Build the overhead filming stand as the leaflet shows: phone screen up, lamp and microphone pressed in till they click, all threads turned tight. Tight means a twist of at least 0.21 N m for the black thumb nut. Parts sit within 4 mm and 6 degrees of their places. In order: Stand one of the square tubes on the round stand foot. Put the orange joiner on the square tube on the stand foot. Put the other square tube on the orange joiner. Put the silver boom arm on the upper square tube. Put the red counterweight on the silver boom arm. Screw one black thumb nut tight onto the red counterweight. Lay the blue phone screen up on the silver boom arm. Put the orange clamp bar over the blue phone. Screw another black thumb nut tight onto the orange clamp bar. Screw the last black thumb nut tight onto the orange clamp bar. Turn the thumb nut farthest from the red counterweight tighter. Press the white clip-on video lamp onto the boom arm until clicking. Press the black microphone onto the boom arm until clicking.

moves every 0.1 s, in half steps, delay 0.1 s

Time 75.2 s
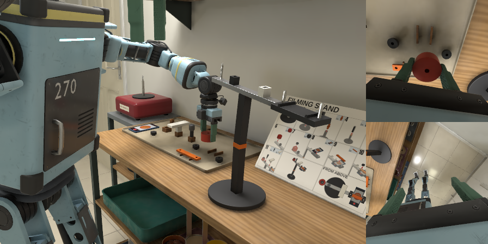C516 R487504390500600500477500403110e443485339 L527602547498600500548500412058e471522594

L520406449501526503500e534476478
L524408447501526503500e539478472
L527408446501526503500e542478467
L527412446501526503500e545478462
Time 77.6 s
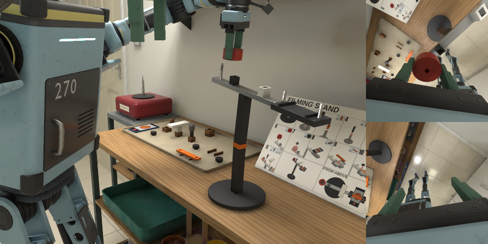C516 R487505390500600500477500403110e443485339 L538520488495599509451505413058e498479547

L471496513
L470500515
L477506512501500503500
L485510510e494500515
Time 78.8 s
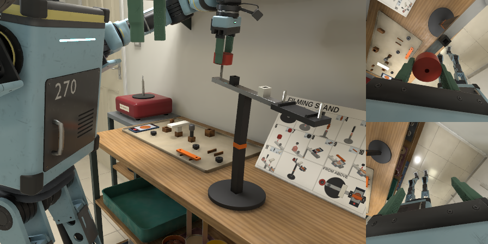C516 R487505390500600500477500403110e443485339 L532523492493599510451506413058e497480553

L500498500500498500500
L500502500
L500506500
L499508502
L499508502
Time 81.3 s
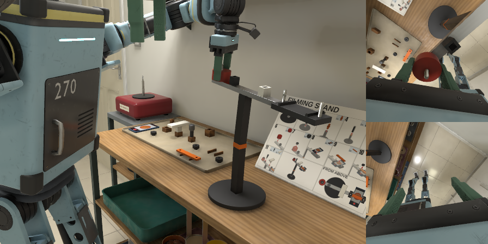C516 R487505390500600500477500403110e443485339 L531536493494599509452505412058e497485557

hold
hold
hold
hold
L496502507496500495500
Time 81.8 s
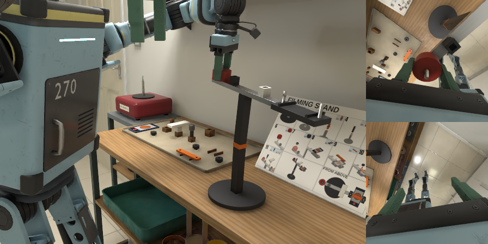C516 R487505390500600500477500403110e443485339 L531535493493599510452505412058e497485556

L492506514491500492500
L489508519488500493500
L489510519490500494500
L488510516490500494500
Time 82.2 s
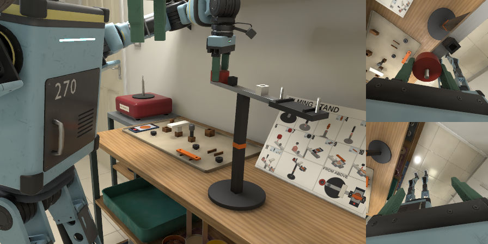C516 R487505390500600501477501403110e443485339 L530537496497600504452503412058e495486562

L489512515488500493500
L491512516488500493500
L490512517490500494500
L490512517490500494500
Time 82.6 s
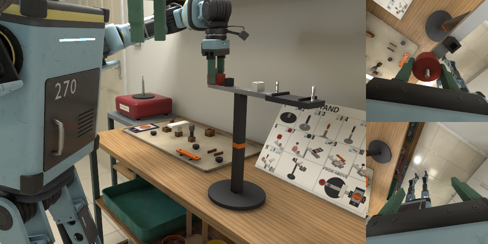C516 R487505390500600501477501403110e443485339 L527540499502600496452497412058e491490571

L490514513490500494516
L492510509493500496500
hold
hold
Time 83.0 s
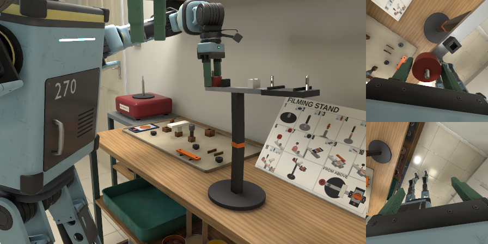C516 R487505390500600500477501403110e443485339 L526542502506599489452493413072e487493577

L501496498
L499476502
L497456505500498500500
L495442509500494500500
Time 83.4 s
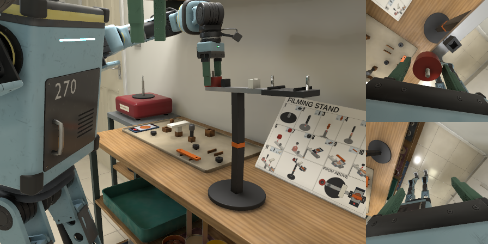C516 R487505390500600500477500403110e443485339 L525539502506599489452493412074e486492578

L490438513502488501500e487470502
L483440525502478501500
L475446539502468501497
L463472555502464501500
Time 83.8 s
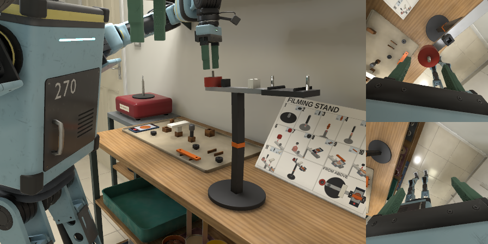C516 R487505390500600500477501403110e443485339 L523528505507599490461494408074e484487579

L457500570503464502493
L454528580502466504500
L455546582501468503494
L455556582501470503500
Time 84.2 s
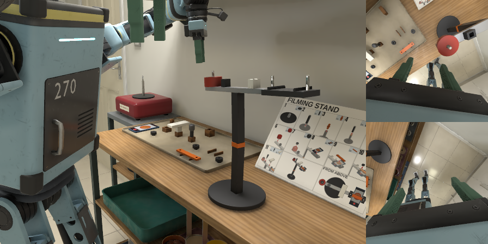C516 R487505390500600501477501403110e443485339 L515527520508599494486495401064e474491589

L456560581502472504494
L457564579502474504500
L459566578501474503495
L460568576501476503500
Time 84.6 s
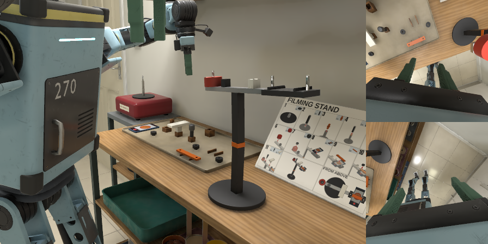C516 R487505390500600501477501403110e443485339 L506540537507600496508496400052e459504601

L460568576502478501500
L461568575502478501500e409556521
L463568576501476503500e410556512
L463568576501478503500e413552503
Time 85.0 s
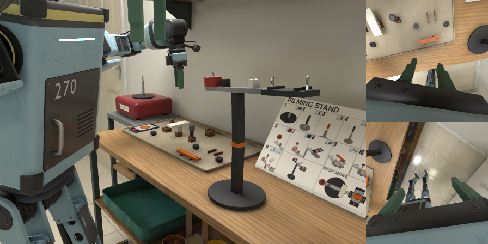C516 R487505390500600501477501403110e443485339 L497554554507600498525496403047e439516608

L461566575501478503500e411544497
L460570576501478503500
L460570576501478503500
L461568575502478501500e421526484
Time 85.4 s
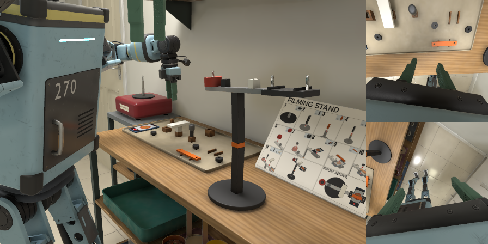C516 R487505390500600501477500403110e443485338 L489569570505600498541497409047e419526608

L460568574502478501500e429522482
L460568574501478503500e438514483
L461568575501478503500e446512482
L461570575501478503500e453514482
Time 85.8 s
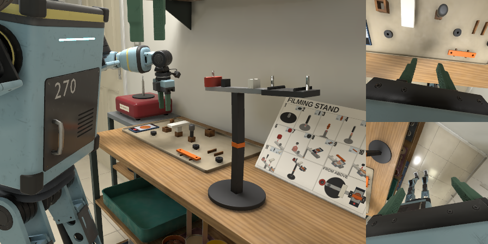C516 R487504390500600500477501403110e443485339 L481584587503600499555498417047e404530604

L462568573502478501500e462514482
L461568575502478501500e470514485
L463568576499478502500e479514488
L468562572499480502500e487516490
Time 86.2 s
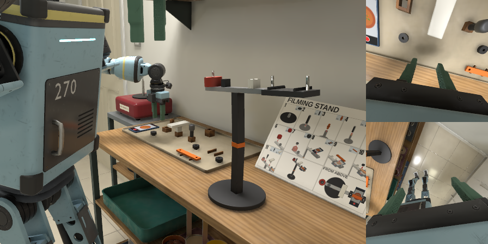C516 R487505390500600501477501403110e443485338 L473599603502600500568499427047e395533601

L471558566499482502500
L476550558500484500500
L480540546502488501500
L489522526502494501500
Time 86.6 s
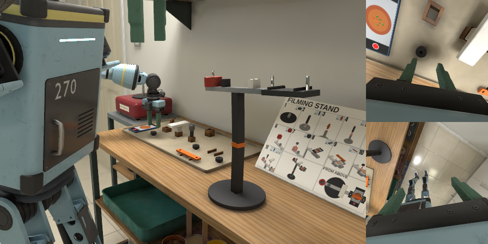C516 R487505390500600500477501403110e443485339 L467612618501600499578499437047e394536599

hold
hold
hold
L501508503
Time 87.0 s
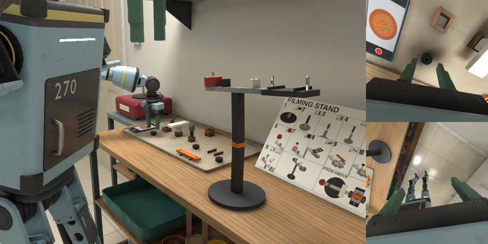C516 R487505390500600500477500403110e443485339 L465615621500600500580500439047e394537599

L501518505
L501526505
L502526501
L501526498e508516498
